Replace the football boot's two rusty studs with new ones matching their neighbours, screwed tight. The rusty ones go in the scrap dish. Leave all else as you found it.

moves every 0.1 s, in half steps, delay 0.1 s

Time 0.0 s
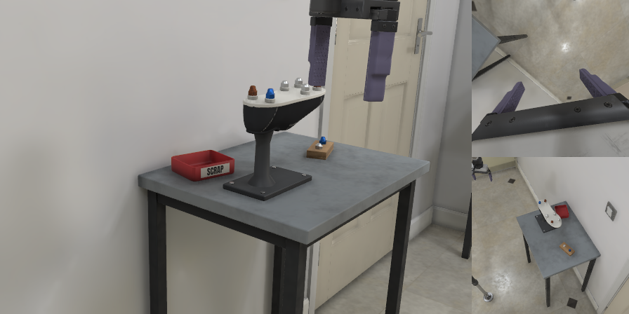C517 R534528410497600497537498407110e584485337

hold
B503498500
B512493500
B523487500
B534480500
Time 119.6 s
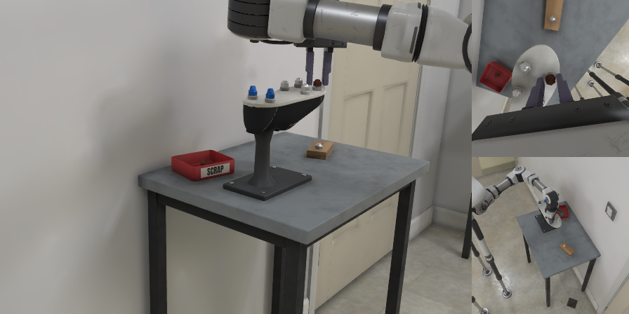C517 R550549559500600500600500502025e512506479

R500500500500490500500
R500500500500474500500
R500500500500452500500
R500500500500424500500
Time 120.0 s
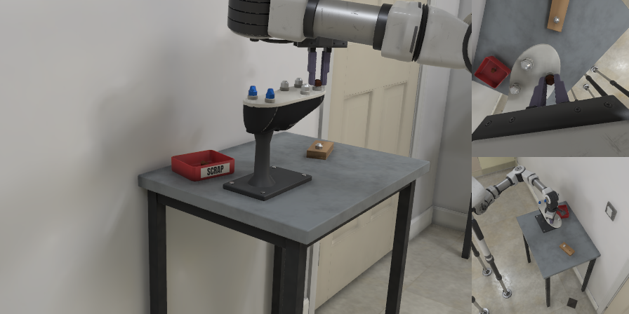C517 R550549559500600500599500517016e512505479

R500500500500402500500
R500500500500392500500
R500500500501390498500
R500500500501390498500
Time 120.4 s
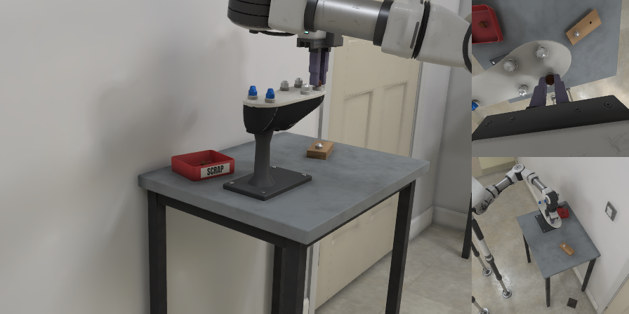C517 R550549559500600500562500578016e512502478

R500500500498390499500
R498500499498390499500
R499500498501390498500e500490494
R501500498501390498500
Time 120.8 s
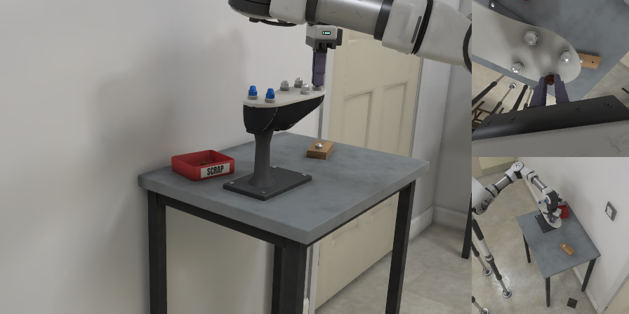C517 R550549559500600500485500599016e513498477

R501502498498390499500
R501502498498390499500
R501502498501390498500
R501502498501390498500
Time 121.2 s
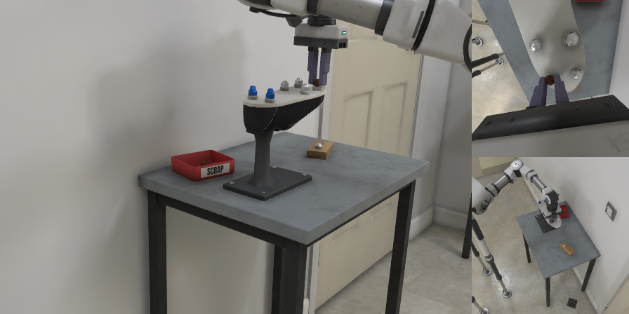C517 R550549559500600500417500556016e514494477

R501502498499390498500
R501502498499390498500
R501502498498390499500
R501502498498390499500
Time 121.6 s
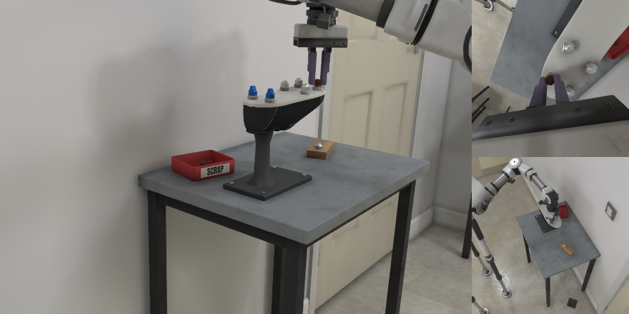C517 R550549559500600501403500477016e515488476

R501502498499390498500e501498498
R501502498501390498500e494514498
R501502498499390498500
R501502498499390498500e498506499
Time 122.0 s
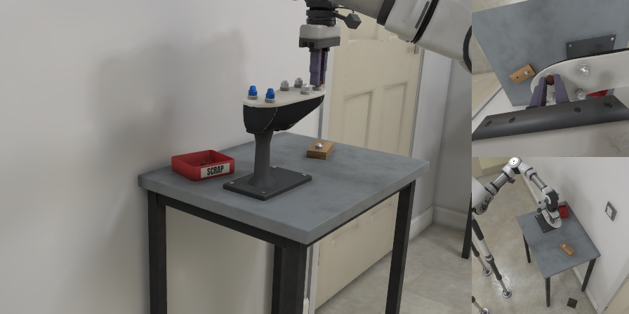C517 R550549559500600500451500413016e516486476

R501502498500398500500e496510499
R501498498500436500500
R501496498
hold
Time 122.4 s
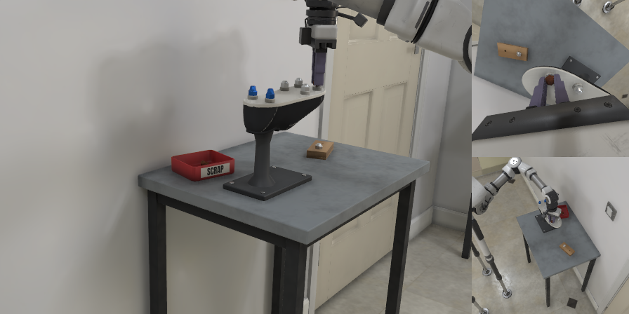C517 R550549559500600500508500400016e516486475

hold
hold
R501484498500500500500
R499468498500498500500
R486450498500492500500e496504493
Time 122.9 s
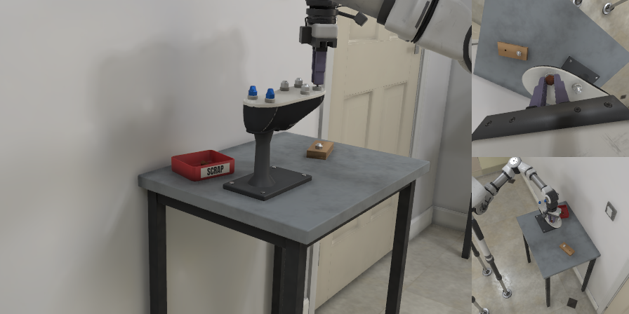C517 R550547559500600500509500400016e516485475

R466444496501486502500e492510485
R436456491503482503500
R412474486505480504500
R401498483505480504500
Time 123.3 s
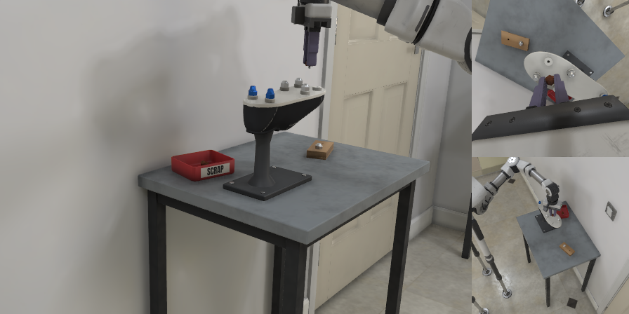C517 R542537558499600502518502402016e515485471

R398518484503478503500
R400532485503478503500
R402542485505478504500
R407550485507478504500
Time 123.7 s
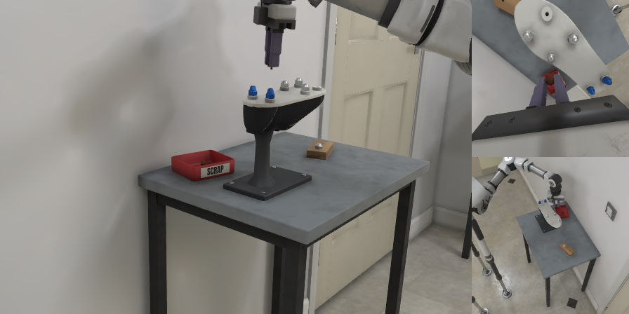C517 R521540554496600504534505406016e512487462

R412556486505478504500
R416562487505478504500
R422568487505478504500e487544480
R428576489507478504500
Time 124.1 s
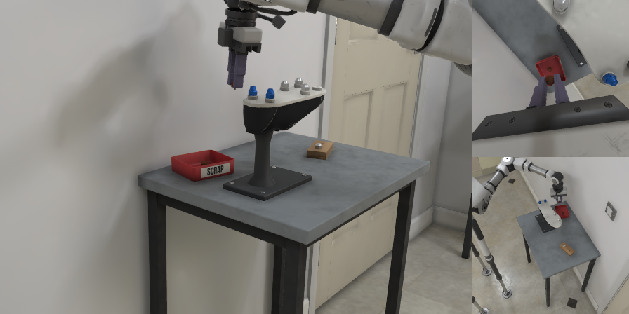C517 R504550551493600507547509412016e509493456

R434582491508478502500
R442586491506478502500
R452590494506478502500
R464592495508480502500
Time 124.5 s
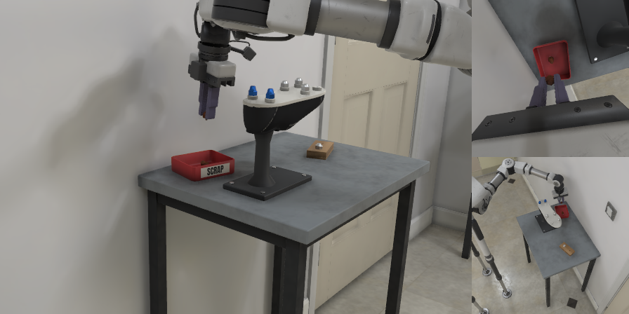C517 R487570548490599510562514423016e507504453

R474592496508480502500
R486580498506484502500
R494564500504488501500
R498544501
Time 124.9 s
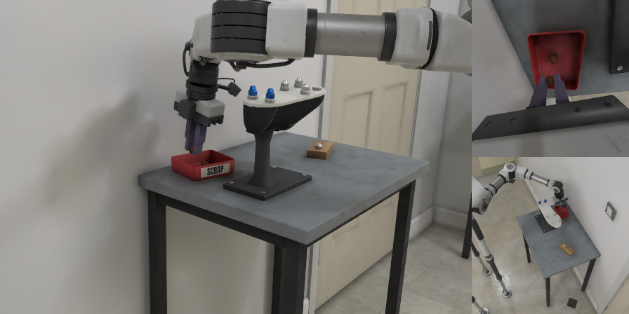C517 R481589547487598513572518434016e506514452

R500528500
R500512500
hold
hold
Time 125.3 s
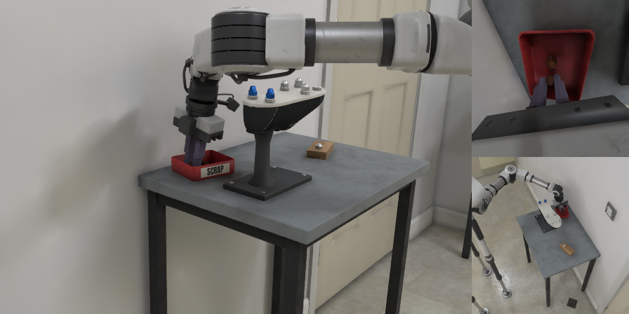C517 R481596547486598513574519436016e506518453

R500500500
R500504500
R502508501
R502510501
R500508500
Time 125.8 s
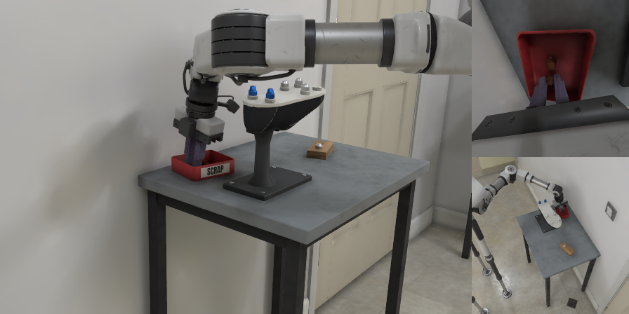C517 R481597547486598513574519436016e506518453

R500500500
hold
hold
hold
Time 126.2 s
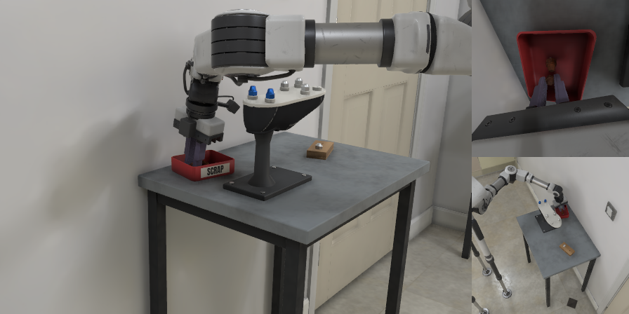C517 R481597547486598513574519436016e506518453

hold
hold
R500498500
hold
R500498500
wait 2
R500500500500500500510
R500498500500500500507
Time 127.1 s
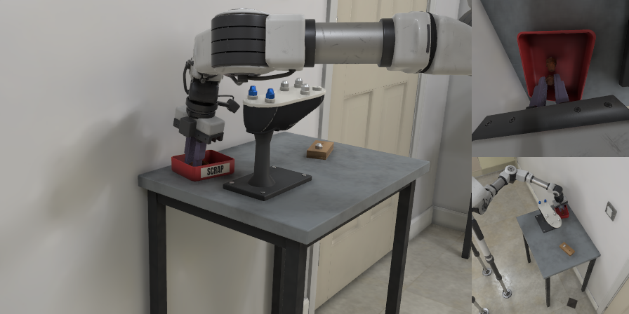C517 R481597547486598513574519436016e506518453

hold
hold
hold
hold
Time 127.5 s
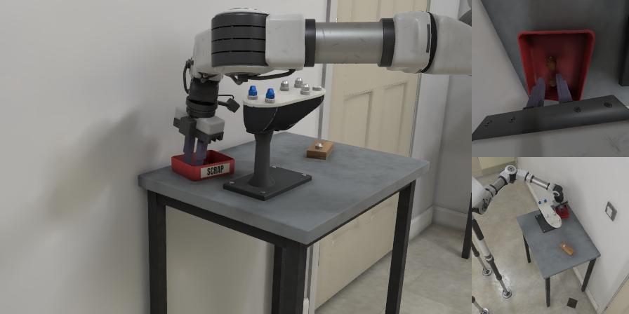C517 R481596547486598513574519436023e506518453

R500498500
R500484500
R501470502
R512462514498502499500
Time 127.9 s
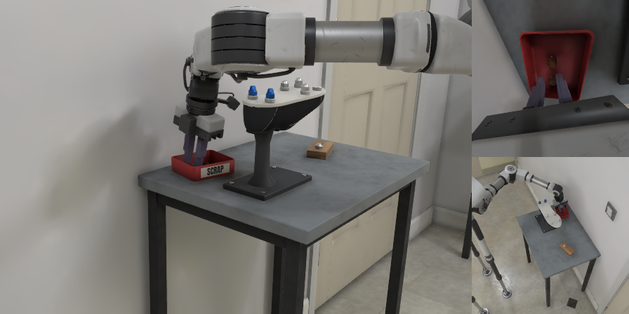C517 R481594547486598513574519436023e506517453

R528462531494502498500
R548466554491504495500
R564470573491506495500
R571474582491506495500
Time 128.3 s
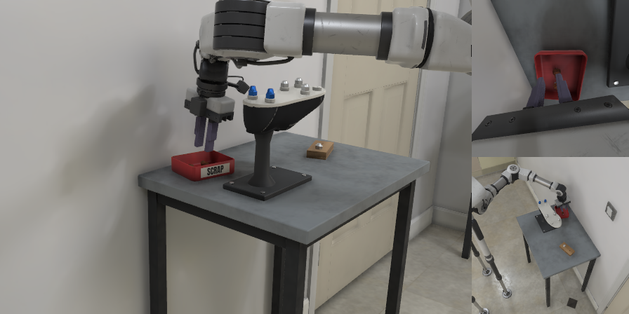C517 R489586556489599509573515433023e507513460

R574478581491506495500
R576482581491508495500
R578484580493508496500
R581486579493508496500
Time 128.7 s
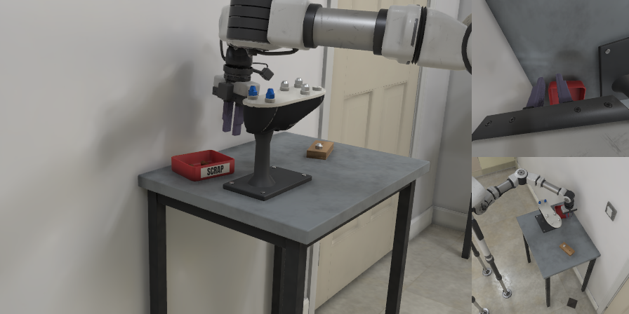C517 R502582572492600503570508429023e512511480

R584490575493508496500
R589494571493510496500
R594496564493512496500
R600498551495514496500
